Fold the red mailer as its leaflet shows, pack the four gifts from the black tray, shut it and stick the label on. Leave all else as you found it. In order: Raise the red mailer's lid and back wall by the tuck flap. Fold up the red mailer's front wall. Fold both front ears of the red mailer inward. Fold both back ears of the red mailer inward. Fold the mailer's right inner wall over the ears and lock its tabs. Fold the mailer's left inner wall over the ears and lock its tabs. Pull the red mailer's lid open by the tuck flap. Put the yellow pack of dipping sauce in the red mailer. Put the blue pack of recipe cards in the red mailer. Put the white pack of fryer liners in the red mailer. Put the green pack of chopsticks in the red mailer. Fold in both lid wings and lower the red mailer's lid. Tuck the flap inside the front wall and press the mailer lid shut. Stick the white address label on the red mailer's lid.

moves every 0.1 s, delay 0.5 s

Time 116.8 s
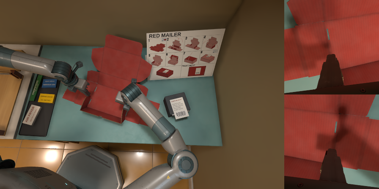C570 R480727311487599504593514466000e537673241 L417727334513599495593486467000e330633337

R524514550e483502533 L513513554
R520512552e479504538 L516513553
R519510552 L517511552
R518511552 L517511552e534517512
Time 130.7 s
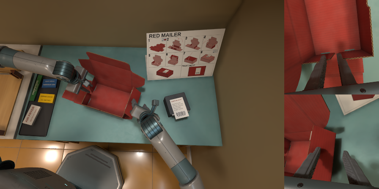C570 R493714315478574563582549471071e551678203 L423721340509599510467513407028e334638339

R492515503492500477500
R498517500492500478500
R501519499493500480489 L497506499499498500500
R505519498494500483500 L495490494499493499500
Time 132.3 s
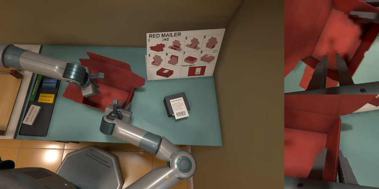C570 R478731320521577560595499468027e537679239 L441707332506599514531512406022e352625332

hold
hold
hold
L488503509496516502500
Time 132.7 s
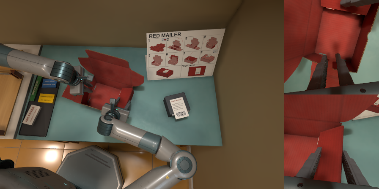C570 R474723322518575564595505468052e537676239 L429708334509599514506514401022e341626334

L477508518492530504530
L472520523491536505500
R499500500 L475529519492531504540e483533514
L485529510496519503519
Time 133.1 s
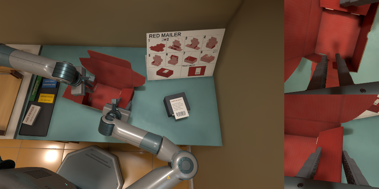C570 R475723322518575564595504468052e538676239 L430708334508599514506514401022e341626334

L493522504498509501500
L498514500
L500510499
L501508499501499500500
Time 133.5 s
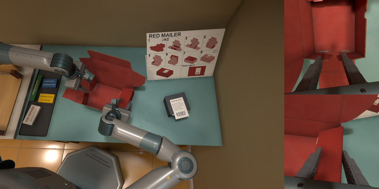C570 R475723322518575564595504468053e538676239 L423712340507600504474505404061e335633337

L502511498502498500482
R500500501498500500500 L503513498505496499500
R499500502496500501500 L504512498508495497479
R498499503495500501500
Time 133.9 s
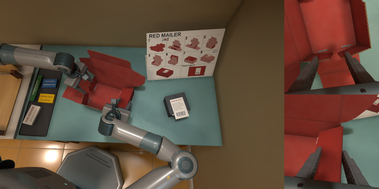C570 R475723322518575564595504468052e538676239 L421719342506600500462502408069e332640340

R498498503495499501500
R498498502497499501500 L499507497
hold
hold
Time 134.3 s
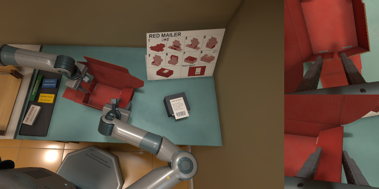C570 R475723322518576562595504468053e537676240 L422722342507600506465508406031e333640340

hold
R498499502
R496499503
R495500504501499501500
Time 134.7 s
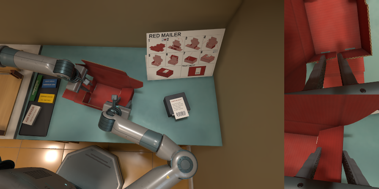C570 R475723322517579559595504468053e537675241 L422722342509599510467512406030e333639340

R495503503
R496505502
R497506501
R497508500
R497509500
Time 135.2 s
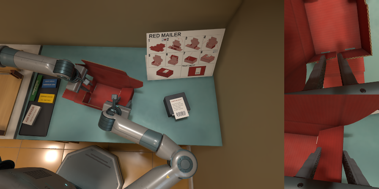C570 R474723323516579559595504468054e537675241 L422722342509599510467512406030e333639340

R497509500
R497509500
R497509500
R497509500
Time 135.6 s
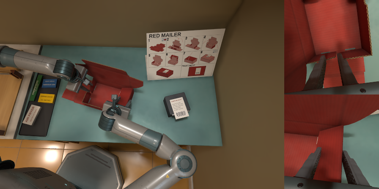C570 R474724323516579560595504469053e537676241 L422722342509599510467512406030e333639340

R497508500
hold
hold
hold
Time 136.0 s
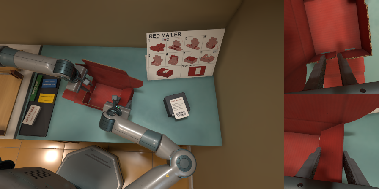C570 R474727323516579560595504469054e537677241 L422722342509599510467512406030e333639340

hold
R500503499
R502504499500500500490
R505506498499500498490
